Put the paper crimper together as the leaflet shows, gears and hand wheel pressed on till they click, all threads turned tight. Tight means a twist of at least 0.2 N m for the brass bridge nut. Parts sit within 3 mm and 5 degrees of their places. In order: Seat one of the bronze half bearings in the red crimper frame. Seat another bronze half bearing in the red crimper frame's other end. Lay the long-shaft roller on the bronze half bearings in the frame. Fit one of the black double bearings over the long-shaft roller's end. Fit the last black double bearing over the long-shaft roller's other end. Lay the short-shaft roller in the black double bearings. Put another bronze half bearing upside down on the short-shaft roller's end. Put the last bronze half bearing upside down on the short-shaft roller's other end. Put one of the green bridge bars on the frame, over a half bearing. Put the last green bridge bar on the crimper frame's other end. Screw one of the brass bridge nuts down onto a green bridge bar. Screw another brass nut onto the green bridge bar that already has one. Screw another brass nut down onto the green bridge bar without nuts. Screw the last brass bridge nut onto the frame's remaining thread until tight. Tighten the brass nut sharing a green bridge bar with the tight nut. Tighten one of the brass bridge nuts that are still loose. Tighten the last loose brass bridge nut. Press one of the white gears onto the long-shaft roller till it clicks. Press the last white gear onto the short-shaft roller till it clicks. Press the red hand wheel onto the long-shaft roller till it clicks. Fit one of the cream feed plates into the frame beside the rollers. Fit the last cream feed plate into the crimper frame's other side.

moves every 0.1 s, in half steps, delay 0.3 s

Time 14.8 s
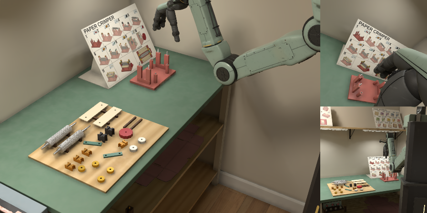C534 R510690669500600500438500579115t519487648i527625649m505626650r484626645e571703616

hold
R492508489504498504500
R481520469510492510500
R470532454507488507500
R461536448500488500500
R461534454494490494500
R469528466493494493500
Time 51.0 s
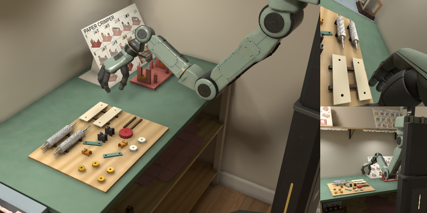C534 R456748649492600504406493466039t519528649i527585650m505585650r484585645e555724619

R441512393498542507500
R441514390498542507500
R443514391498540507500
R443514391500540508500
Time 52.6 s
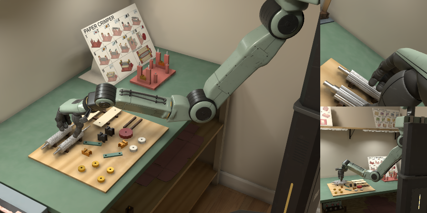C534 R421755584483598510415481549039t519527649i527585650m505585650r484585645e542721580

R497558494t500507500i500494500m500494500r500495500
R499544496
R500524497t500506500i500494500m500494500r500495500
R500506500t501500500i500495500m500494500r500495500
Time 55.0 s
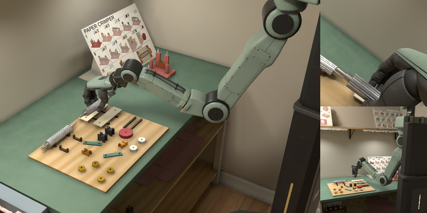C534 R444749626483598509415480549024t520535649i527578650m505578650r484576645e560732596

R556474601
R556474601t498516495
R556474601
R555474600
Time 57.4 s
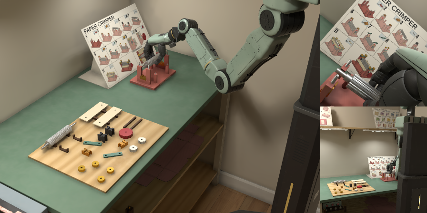C534 R497750723484598511414481548024t519535648i527577650m505578650r484577645e575725635

R499538499
R500534500
R500528500
R501514499
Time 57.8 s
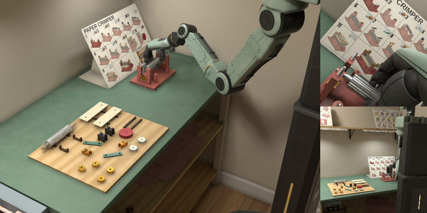C534 R496759723484598510414481548024t519535648i527577650m505578650r484577645e576726634

Rt499519494
hold
hold
R500502500497498500500t499510498i500495499m500498499r500498499
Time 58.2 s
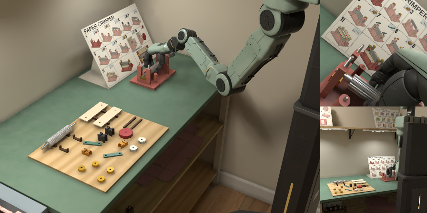C534 R496762723484598511414480548024t519535648i527577650m505578650r484577645e576727633

Rt501500500i500500501m500499500r500500501
Rt500499500i500501500m500501500r500501500
Rr500501500
R500500500t499500500i500501499m500501500r500501499
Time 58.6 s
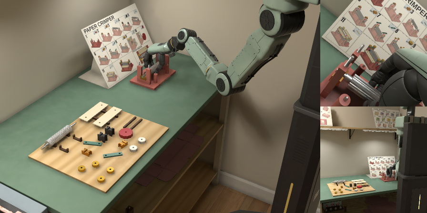C534 R496762723484598510414481547024t519534649i527578650m504578650r484577645e576727633

Rt500499500m500502500r500502500
Rt500495500i500505500m500505500r500505500
Rt500494500i500506500m500506500r500507500
Rt500496500
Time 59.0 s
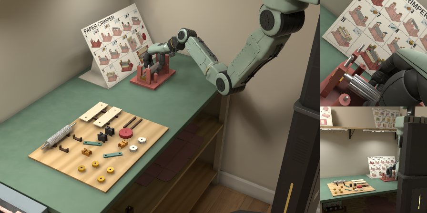C534 R496763723484598509414481547028t519532649i527579650m504579650r484579645e576727634

Ri500502500m501502500
R500494500t501500500
R500472500
R500444500
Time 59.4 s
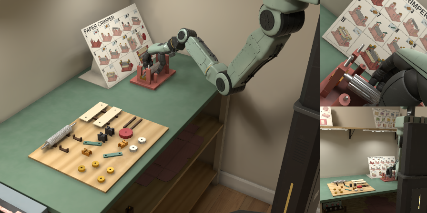C534 R496763723484598509414481547039t519527649i527585650m505585650r484585645e576727634

R499416496
R495402486501496499500t500502500i500498500m500498500r500499500
R480422450500482497500t500501500m500499500r500495500
R468456412499468496500t501510498i500495499m500497499
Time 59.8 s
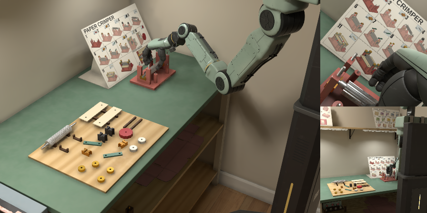C534 R496751722483598510414481547039t520527649i527585650m505585650r484586645e575725635

R459480392497462494500t500501500i500498500m500498500r500499500
R457490386497460494500t500502500i500498500m500499500r500499500
R457498383497458494500t500511498i500493499m500496499
R457504383496458496500t500499500i500499500m500499500
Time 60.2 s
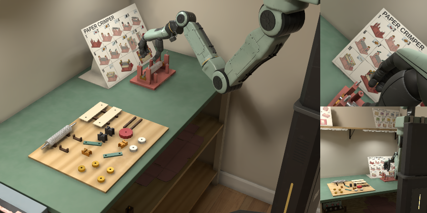C534 R490739706484599507406483529029t520533648i527581650m505582650r484581645e572725633

R457510383496458496500t500503500i500498500m500498500
R455514385497458494500t499494502i500503501m500500501
R455518385497458494500t500497501
R457520383497460494500
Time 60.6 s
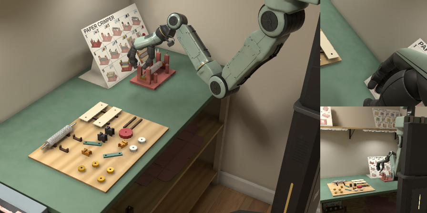C534 R481740680487599502401487499025t520535648i527579650m505581650r484581645e568727627

R458522385500460494500t500499500
R458520385500460494500
R457520383499460496500
R457520386500460497500
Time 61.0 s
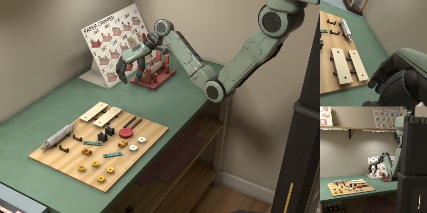C534 R473743658491600499404491473029t520532649i527580650m505580650r484581645e564727623

R457520386500460497500
R458520385501460496500
R458520385501460496500
R460518389501460496500
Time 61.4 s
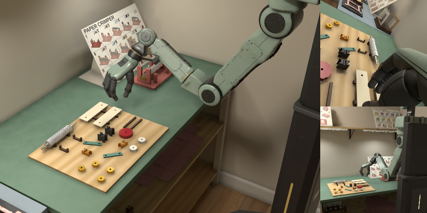C534 R462748630496600498419495442029t520532649i527580650m505580650r484581645e556726614

R462518397501464499500
R466514410501470499500
R476512432501478499500
R485508453500484500500
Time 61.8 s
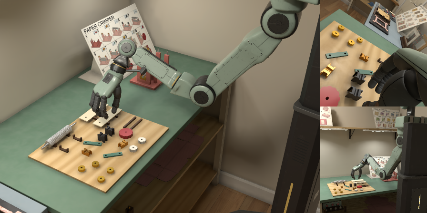C534 R454753605499600499439499420029t520532649i527580650m505580650r484581645e546722607

R492504477499492501500
R497500494
hold
hold
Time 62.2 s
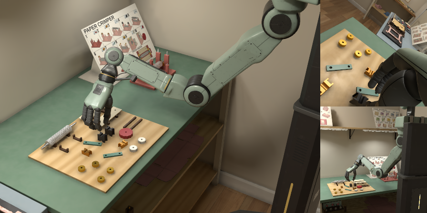C534 R450754594500600500450500413029t520532649i527580650m505580650r484581645e541719603

R504526499
R507554496t500503500i500497500m500498500r500499500
R507558496t500506500i500494500m500494500r500495500
R503544497
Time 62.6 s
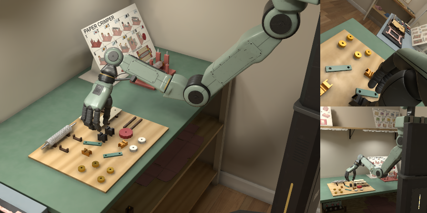C534 R450756594500600500450500413029t520532649i527580650m505580650r484581645e542720603

R501526499t500505500i500495500m500494500r500495500
Rt500504499i500497499m500499499r500496500
Rt500508498i500495499m500498499r500493500
Rt501511497i500494498m500498499
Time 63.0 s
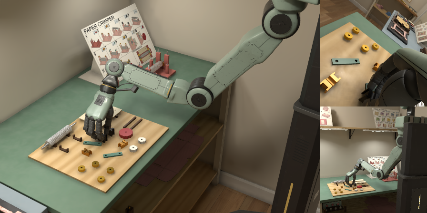C534 R451766593500600500450500413018t520537649i527575650m505575650r484576645e544722603

Rm500497499
Rt501510497i500493498m500496499r500498500
Rt501510497
Rr500499500
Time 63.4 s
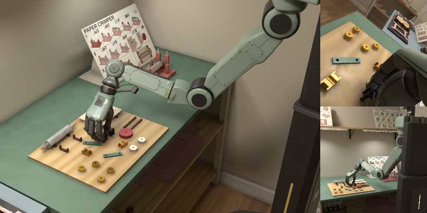C534 R451767593500600500450500413015t520540648i527573650m505574650r484569645e544722602

R501494501
R501472504500502500500
R504448513500508500500t501508498
R513438540500524500500
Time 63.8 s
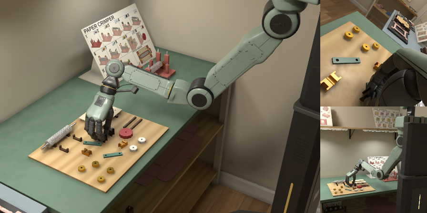C534 R451766593500600500450500413014t520540648i527573650m505574650r484568645e544722602

R527440571500542500500
R535442591500554500500t500508498i500494498
R539442598499558499500t500507498
R538444600499560499500i500495499m500497499
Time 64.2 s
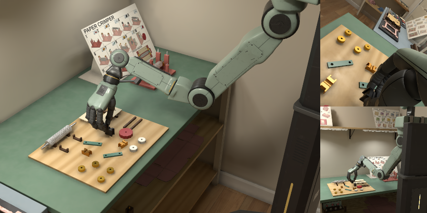C534 R454754602499600500435500424015t520540648i527573650m505574650r484568645e548724605

R536444601500562500500
R538450600501562499500t501507498
R539456601501560499500
R539468601500560500500t501506499i500496499m500498499
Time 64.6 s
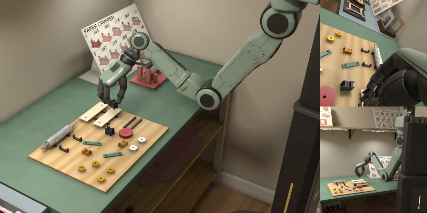C534 R462741624499600499408498460015t520539649i527573650m505574650r484568645e556728610

R536478601500562500500t500505499
R536488601501562499500
R538496603501562499500
R538500603501560499500t500504499i499497499
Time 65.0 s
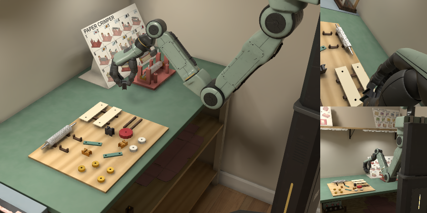C534 R471733646498600499400498506015t520539649i528573650m505573650r484568645e560729614

R536502601501560499500m500499499
R536502601503562500500
R538500603503562500500
R539500601501562499500t501505499
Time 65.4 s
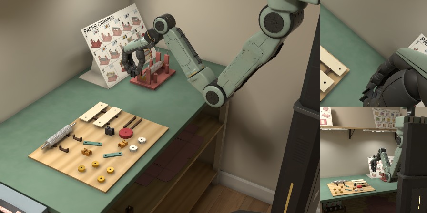C534 R479733668498600499414499550015t520539649i527573650m505573650r484568645e563729617

R538502600503562497500t501506499i500496499m500498500
R536500601504560499500t501507498
R538500603503560500500i500495498r500499500
R536500601501562499500
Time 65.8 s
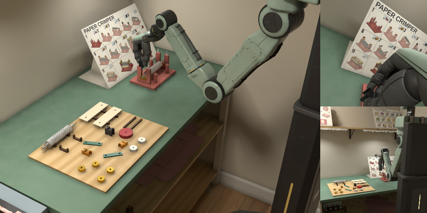C534 R487733691498600500446499584016t520539649i527573650m505574650r484568645e562726623

R538502603503562497500t500505499i500496499
R536500601503562497500t500506499i500496499m500497499
R536500601503562500500t501508498i500495499
R534502595503558500500
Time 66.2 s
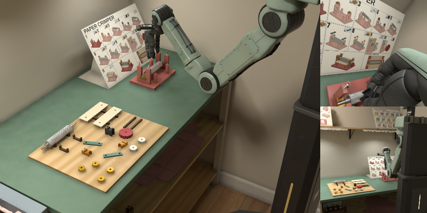C534 R496733713499600501489499599015t520539649i527573650m505574650r484567645e557720631

R534504590503554497500t500506498m500498499
R528516578503546497500t500504499i500496499
R523534564501538499500
R515546538501524499500
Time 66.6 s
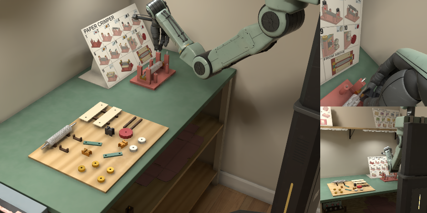C534 R503733734500600502534498594015t520539649i527573650m505573650r484567645e551708644

R505544514
R501532501
hold
hold
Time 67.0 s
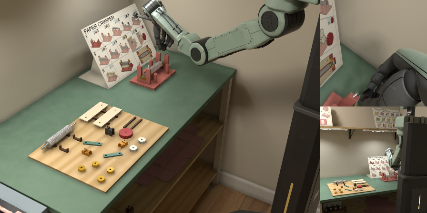C534 R507740743501600502551498586015t520538649i527573650m505573650r484567645e549701650

hold
hold
R500502500500500503500
R501506501499500504500
R501508501499500504500
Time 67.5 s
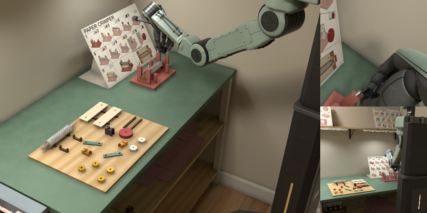C534 R507743743501600502551497586015t520538649i527573650m505573650r484567645e550702649

R501508501
R500508500
R499508499
hold
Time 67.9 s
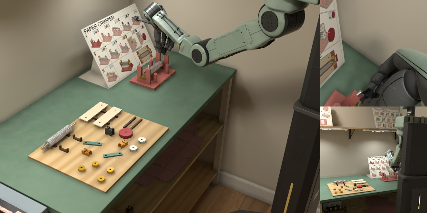C534 R507745744499600502551499586015t520538649i527573650m505573650r484567645e551703649

R500502500
hold
hold
R500524500501500501500
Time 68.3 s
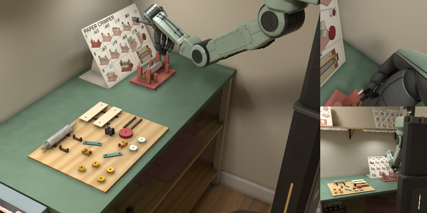C534 R507746744499600502551499586015t520538649i527573650m505573650r484567645e551703649

R503546500
R503548500501500501500
R500536500
R500522500i500498499m501500500
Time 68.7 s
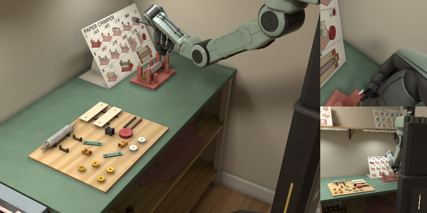C534 R507748744498600502551499586015t519538649i527573650m505573650r484567645e551704649

hold
hold
Rt501507498i500497499m500499500
Rt500506499
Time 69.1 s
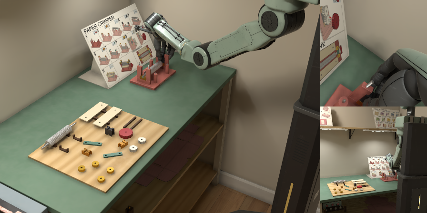C534 R507756744498600502551499586016t519538649i527572650m505573650r484568646e552705648

R500500500501500501500t500502500i500499500m500499500r500499500
Rt500499500i500501500m500501500r500501500
hold
R500498500t500499500i500501500m500502500r500501500
R500496500499500499500t500499500i500502500m500502500r500502500
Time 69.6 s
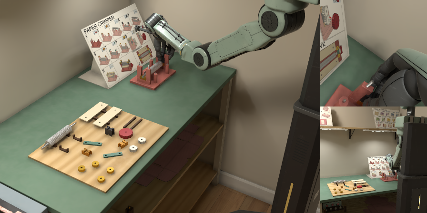C534 R507756744497600503550499586017t519537649i527573650m506573650r483569646e552706648

R500494500t500497500i500504500m500504500r500504500
Rt500496500m500503500
Rt500497500r500503500
Rt500499500i500501500r500505500
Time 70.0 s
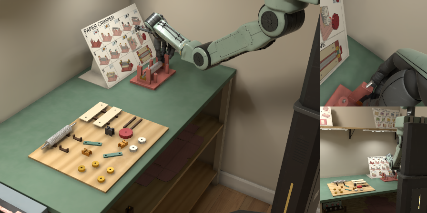C534 R507755744498600503550499586020t519536649i527574650m506575650r483570646e552705648

Rt500501500r500506500
R500494500r500504500
R500472500
R499448496500498500500i500501500m500501500r500501500
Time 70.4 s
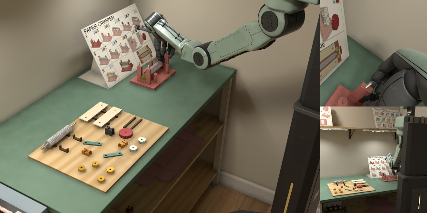C534 R507755744498600502550499586026t519533649i527577650m506578650r483577646e552705648

R492436480500486500500t500498500i500503500m500502500r500503500
R484436460500474500500
R478454440500462500500
R473472426499452499500
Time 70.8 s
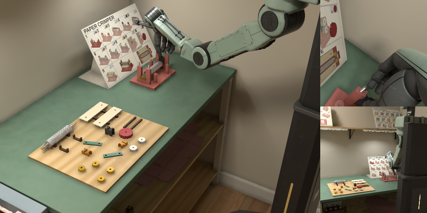C534 R507745742497600503546499589026t519534649i527579650m506579650r483579646e552706647

R470484417499446499500
R468484412499442499500
R466486407497440500500
R465490406497440500500
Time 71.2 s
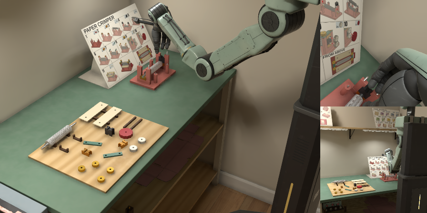C534 R502738729497600502519498598029t519532649i527580650m506580650r483581646e555713640

R466500407499440499500
R466508407499440499500
R465512409497440500500
R465516409497440500500
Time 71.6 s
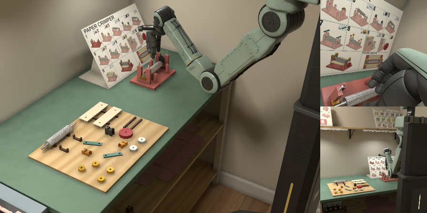C534 R493735706498600501469498595029t519532649i527581650m506580650r483581646e561724628

R466520407497440500500
R466522407497440500500
R463520407499438501500
R463520407499438501500
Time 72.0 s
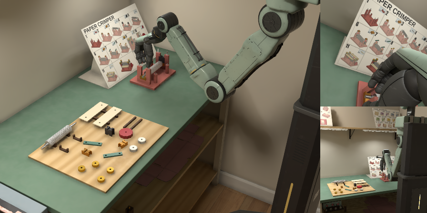C534 R486738686498600500430499572029t519532649i527581650m506580650r483581646e565729621

R466520407499440499500
R466518407499440499500
R463520407499440501500
R465520409499440501500
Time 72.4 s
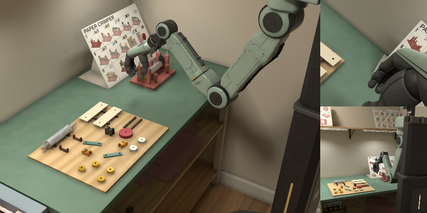C534 R479742668499600500407499538029t519532649i527581650m506580650r483581646e567730617

R466520407497440500500
R466518407497440500500
R465520406500440500500
R463520407500440500500
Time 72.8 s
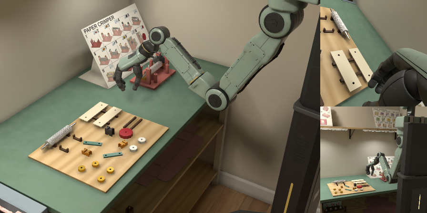C534 R471746645500600500401500487029t519532649i527581650m506580650r483581646e564730613

R463518407497440500500
R465518406497440500500
R468518412499444501500
R472516422499450501500
